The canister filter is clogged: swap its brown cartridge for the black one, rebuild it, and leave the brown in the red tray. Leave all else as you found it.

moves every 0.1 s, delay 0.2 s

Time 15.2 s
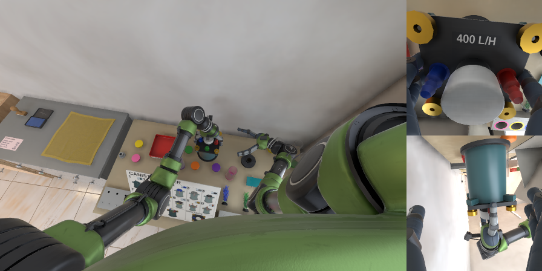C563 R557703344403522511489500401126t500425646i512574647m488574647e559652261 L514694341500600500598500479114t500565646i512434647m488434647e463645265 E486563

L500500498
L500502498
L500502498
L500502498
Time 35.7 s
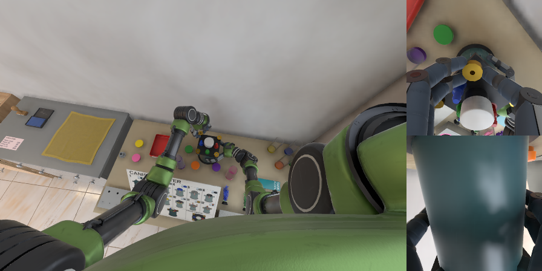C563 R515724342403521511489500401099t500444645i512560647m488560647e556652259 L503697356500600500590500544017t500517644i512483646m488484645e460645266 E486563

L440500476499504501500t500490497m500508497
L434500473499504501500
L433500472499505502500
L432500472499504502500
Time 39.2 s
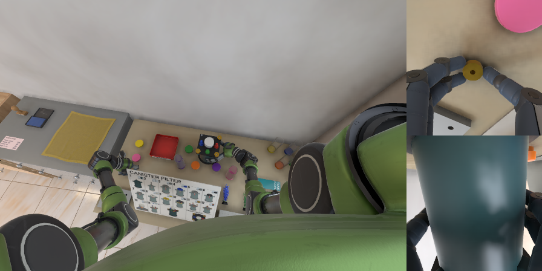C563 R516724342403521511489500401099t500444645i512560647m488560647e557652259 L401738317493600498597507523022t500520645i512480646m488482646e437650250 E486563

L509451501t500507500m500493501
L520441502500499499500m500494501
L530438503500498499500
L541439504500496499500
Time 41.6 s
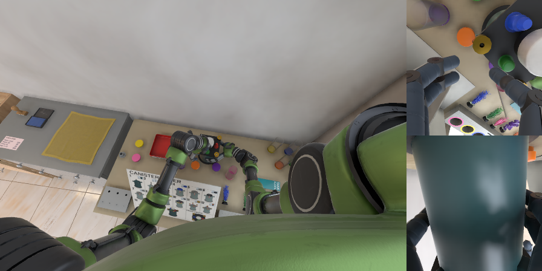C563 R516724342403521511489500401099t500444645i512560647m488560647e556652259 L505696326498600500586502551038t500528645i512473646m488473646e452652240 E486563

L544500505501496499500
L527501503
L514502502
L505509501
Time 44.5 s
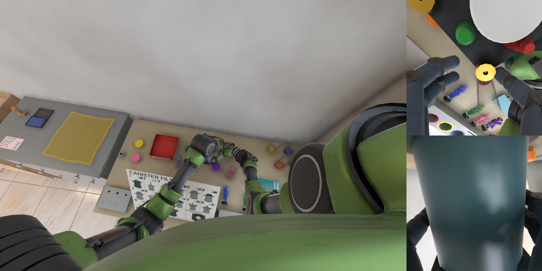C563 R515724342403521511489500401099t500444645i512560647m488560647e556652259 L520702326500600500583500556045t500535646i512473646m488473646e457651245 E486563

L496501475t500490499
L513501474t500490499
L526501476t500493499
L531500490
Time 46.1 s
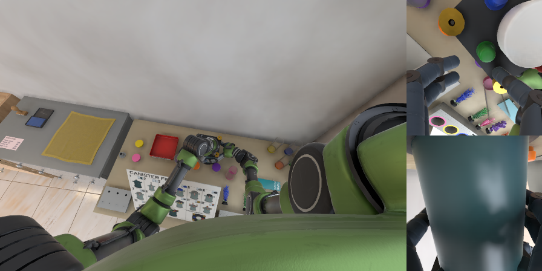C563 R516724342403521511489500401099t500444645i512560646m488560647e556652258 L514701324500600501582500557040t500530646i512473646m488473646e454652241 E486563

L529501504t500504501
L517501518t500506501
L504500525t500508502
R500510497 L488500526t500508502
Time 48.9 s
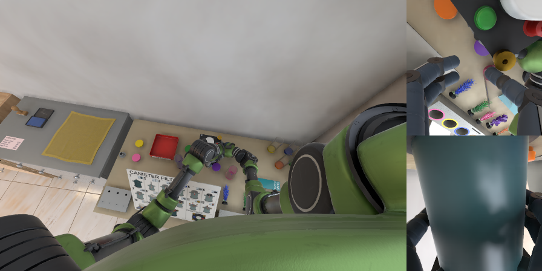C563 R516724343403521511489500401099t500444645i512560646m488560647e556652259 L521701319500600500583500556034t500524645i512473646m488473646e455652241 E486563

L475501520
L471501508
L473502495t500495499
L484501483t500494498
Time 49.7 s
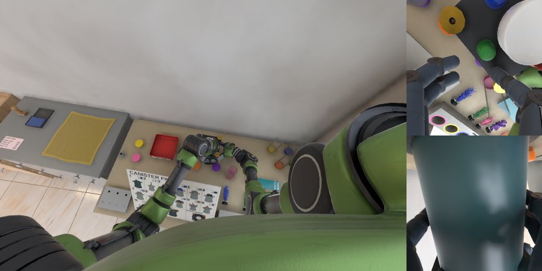C563 R516724342403521511489500401099t500444645i512561646m488560647e556652259 L514701323500600500582500557037t500527645i512473646m488473646e454652241 E486563

L528501505t500505501
L521500521t500505501
L514500530
L507500527t500502501
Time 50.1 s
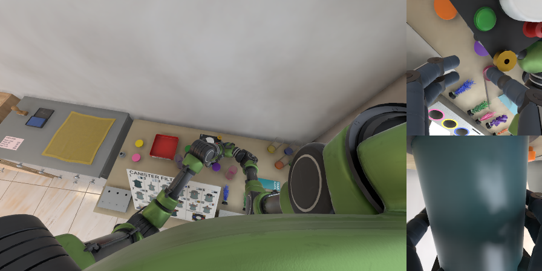C563 R516724343403521511489500401099t500444645i512561646m488560647e556652259 L521701319500600500583500556035t500525645i512473646m488473646e455651241 E486563

L503500517
hold
Lt500499500
hold
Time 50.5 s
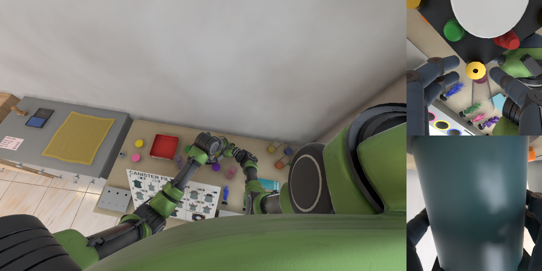C563 R515724342403521511489500401099t500444645i512561646m488560647e556652259 L525701327500600500583500556039t500529646i512473646m488473646e459650248 E486563

hold
L485501501
L471501500
L464501496
L468501490
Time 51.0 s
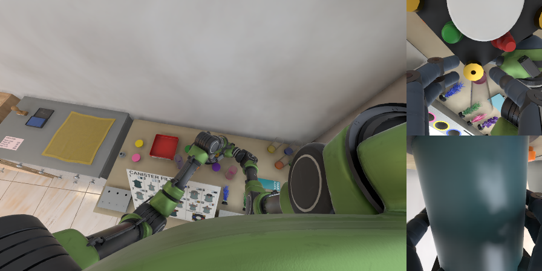C563 R515724342403521511489500401099t500444645i512561646m488560647e556652259 L524701327500600500583500556038t500528646i512473646m488473646e459650248 E486563

L481502481t500497499
L497501474
L514501475t500498499
L525501480t500501500
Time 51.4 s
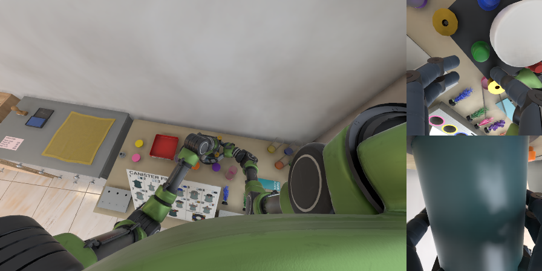C563 R516724342403521511489500401099t500444645i512561646m488560647e556652258 L514701325500600500582500557038t500529646i512473646m488473646e454651242 E486563

L530501493
L528501506t500506501
L517501518t500506501
L503500525t500505501
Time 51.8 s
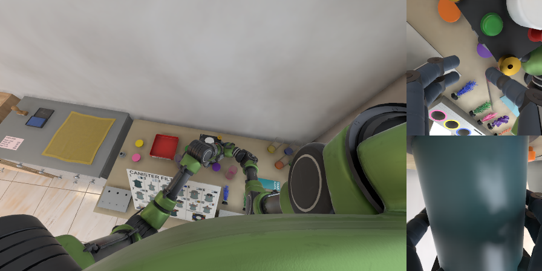C563 R516724343403521511489500401099t500444645i512560646m488560647e556652259 L519701318500600500583500556034t500524644i512473646m488473646e454652240 E486563

L487500525t500503501
L476500520
L471501508t500497500
L473501495t500495500
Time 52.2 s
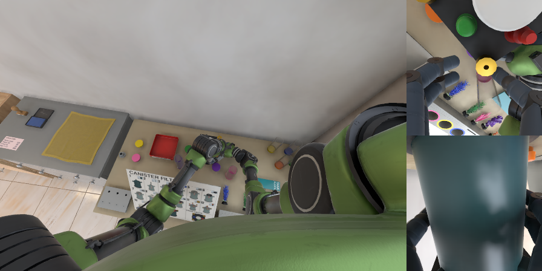C563 R515724342403521511489500401099t500444645i512561646m488560647e556652259 L522701324500600500583500556042t500532646i512473646m488473646e457651245 E486563

L484501482t500493500
L497501475
L513501475t500496499
L525501480
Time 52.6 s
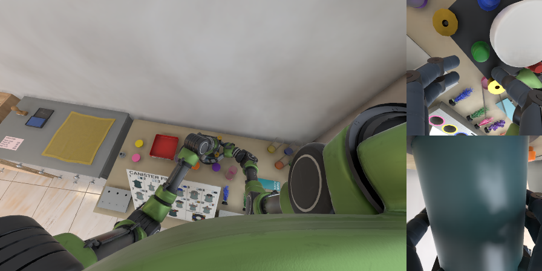C563 R516724342403521511489500401099t500444645i512561646m488560647e556652259 L514701324500600500582500557038t500528646i512473646m488473646e454652241 E486563

L530501492t500503500
L529501506t500506501
L522501521t500507501
L514500531t500506501
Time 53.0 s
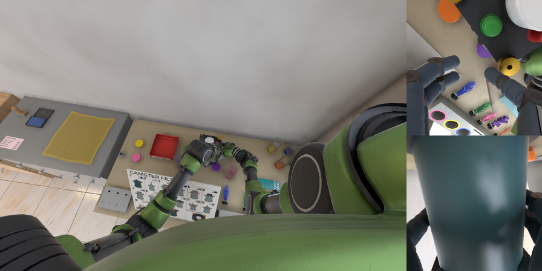C563 R516724343403521511489500401099t500444645i512560646m488560647e556652259 L520701319500600500583500556033t500523644i512473646m488473646e455652241 E486563

L507500526
L503500517t500501500
Lt500499500
hold
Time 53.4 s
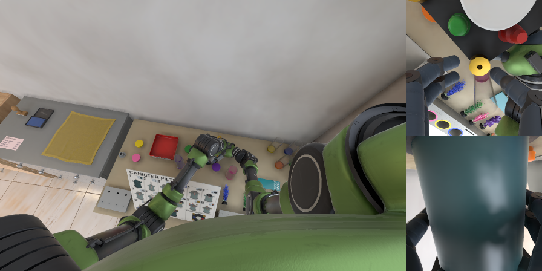C563 R515724342403521511489500401099t500444645i512561646m488560647e556652259 L525701326500600500583500556040t500530646i512473646m488473646e459650248 E486563

hold
L500500500t500499500
Lt500492500i500508500m500508500
Lt500488500i500511500m500512500
Lt500488500i500511500m500512500
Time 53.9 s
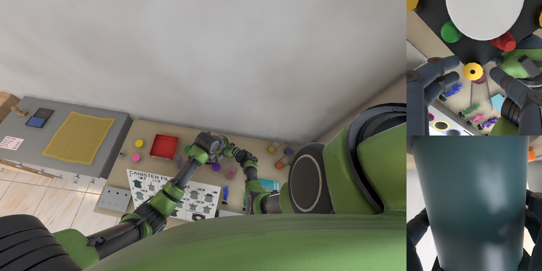C563 R516724342403521511489500401099t500444645i512561646m488560647e556652259 L525701327500600500583500556038t500528646i512473646m488473647e460650248 E486563

Lt500498500i500501500m500502500
Lt500495498i500504499m500503499
Lt500490495i500508497m500506497
Lt500488495i500510497m500508497
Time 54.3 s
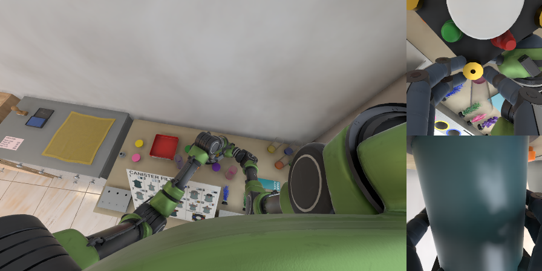C563 R516724342403521511489500401099t500444645i512561646m488560647e556652259 L525701327500600500583500556020t500519646i512481647m488483647e459650248 E486563

Lt500490496i500510496
L499500501500498500500t500489496i500511496m500508497
L499500501500494500500
L499499501500491500500
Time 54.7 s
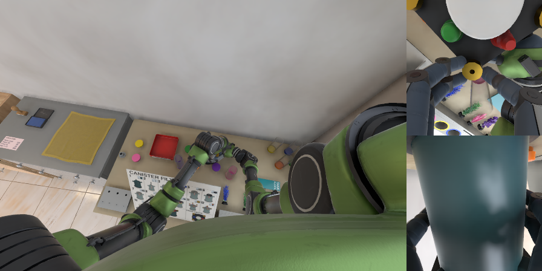C563 R515724342403521511489500401099t500444645i512561646m488560647e556652259 L525701327500600500583500556017t500517644i512482646m488484646e459650248 E486563

L500499501500488500500
L500498501500490500500
L500497500500493500500
L499496500
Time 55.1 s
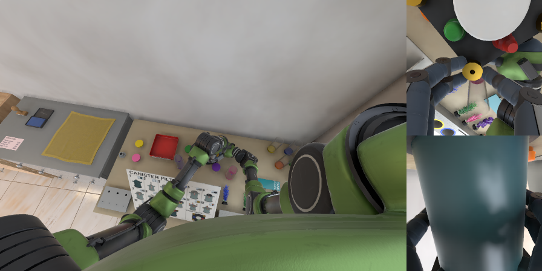C563 R515724342403521511489500401099t500444645i512561646m488560647e556652259 L525701327500600500577500564017t500517644i512482646m488484646e459650248 E486563

hold
L500499501
L500500501
hold
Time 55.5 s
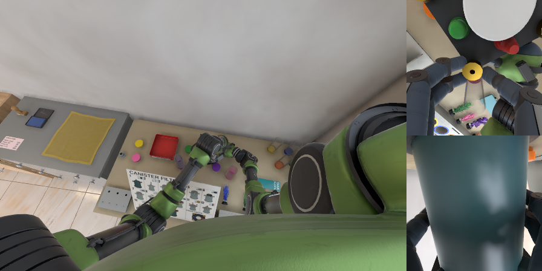C563 R515724342403521511489500401099t500444645i512561646m488560647e556652259 L525700327500600500574500567017t500517644i512482646m488484646e459650247 E486563

hold
hold
L498494500
L495486500
L486472498
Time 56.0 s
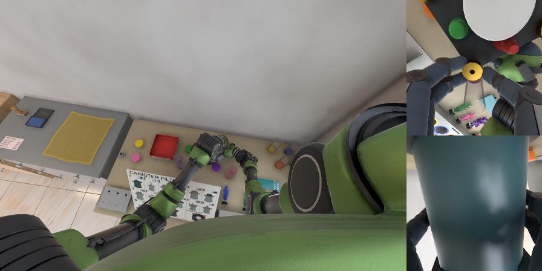C563 R516724342403521511489500401099t500444645i512561646m488560647e556652259 L525700327500600500574500567017t500517644i512482646m488484646e459650247 E486563

L475460496
L464451494500500501500
L455448492
L449449490
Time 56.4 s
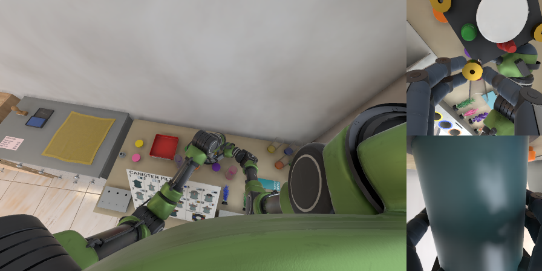C563 R515724342403521511489500401099t500444645i512561646m488560647e556652259 L519689326500600500574500567017t500517644i512482646m488484646e457651245 E486563

L444454489499500501500
L438463488t500490497i500511496
L434473487499500502500
L430484487
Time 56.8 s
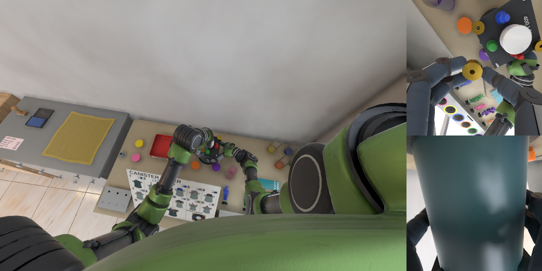C563 R516724342403521511489500401099t500444645i512561646m488560647e556652259 L502674323500600500574500567017t500517644i512482646m488484646e453652241 E486563

L428493486
L427498486499499502500
L428500486
L428500486
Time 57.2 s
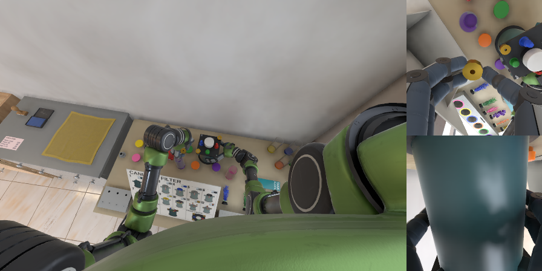C563 R516724342403521511489500401099t500444645i512561646m488560647e556652259 L480670319499600500574501567017t500517645i512482646m488485646e449652232 E486563

L428500486499500502500
L428501486
L428501487
L428501487500500502500
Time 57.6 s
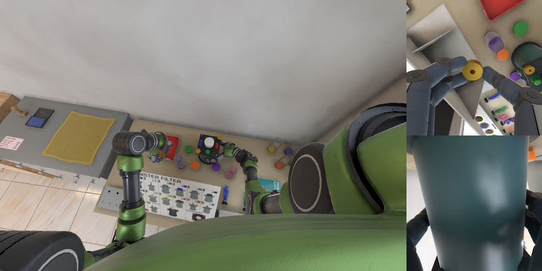C563 R516724342403521511489500401099t500444645i512561646m488560647e556652259 L460669315498600500573502568017t500517645i512482646m488485646e449652227 E486563

L428501487
L428501486499499502500
L428503486499499502500
L431512487
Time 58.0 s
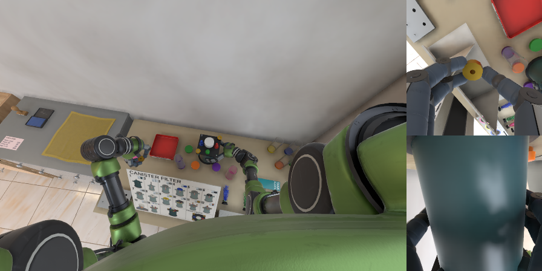C563 R516724342403521511489500401099t500444645i512561646m488560647e556652259 L434670310497600500573503568017t500517645i512482646m488485646e451652227 E486563

L437523489499500502500
L450540492499500502500
L464553494
L480565497
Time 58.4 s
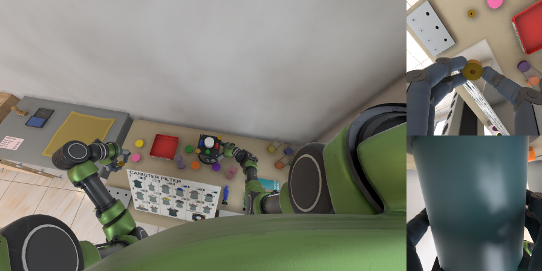C563 R516724342403521511489500401099t500444645i512561646m488560647e556652259 L414675307495600499573504568017t500517645i512482646m488485646e451652231 E486563

L491570499
L497573500
L500574500
L500574500
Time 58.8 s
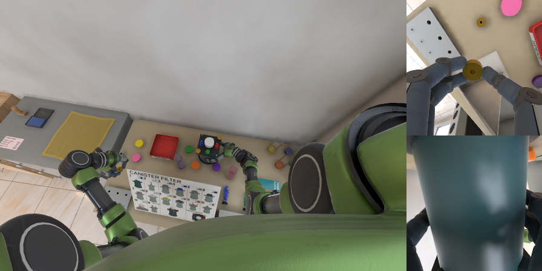C563 R516724342403521511489500401099t500444645i512561646m488560647e556652259 L408693306495600499573505568017t500517645i512482646m488485646e452652230 E486563

L501573501
L501570501
L501565501
L501556500
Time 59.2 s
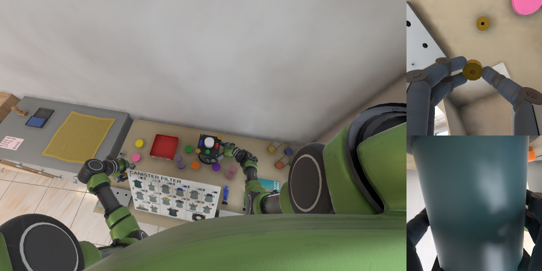C563 R516724342403521511489500401099t500444645i512561646m488560647e556652259 L408717306495600499573505568017t500517645i512482646m488485646e453652229 E486563

L501546500
L500534500
L500522501
L500512501
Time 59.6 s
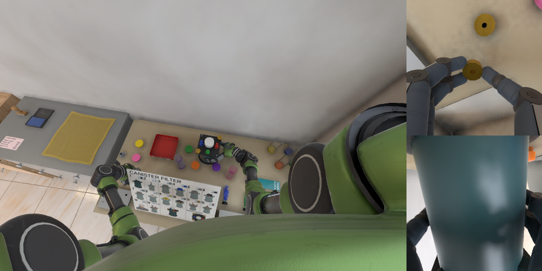C563 R516724342403521511489500401099t500444645i512561646m488560647e556652259 L408735306494600499573505568017t500517645i512482646m488485646e451652232 E486563

hold
L501502501
hold
hold
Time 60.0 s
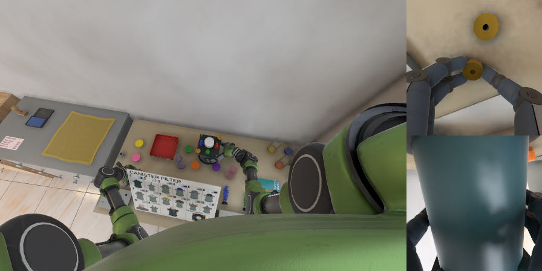C563 R516724342403521511489500401099t500444645i512561646m488560647e556652259 L408739306494600499573505568017t500517645i512482646m488485646e450652232 E486563

hold
Lt500495498i500506498m500504499
L500499500t500501500i500501500m500501500
L500498501t500502500i500498500m500498500
L500497501t500502500i500497500m500497500
L500491501t500503500i500496500m500496500
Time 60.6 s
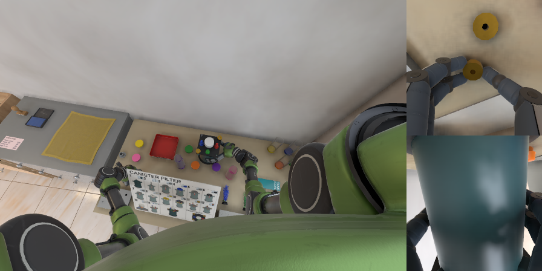C563 R516724342403521511489500401099t500444645i512561646m488560647e556652259 L408739306494600499573505568019t500519645i512482646m488484646e450652232 E486563

L500482501t500507500i500493500m500492500
L501466501t500507500m500492500
L501452500
L501439501t500503500
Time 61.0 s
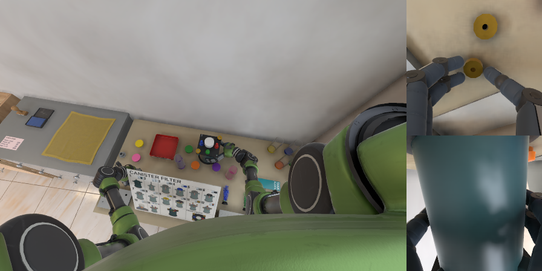C563 R516724342403521511489500401099t500444645i512561646m488560647e556652259 L408736306494600499573505568027t500522645i512478646m488480646e450652232 E486563

L500432501
L500428500m500499500
L500427501
L501426501
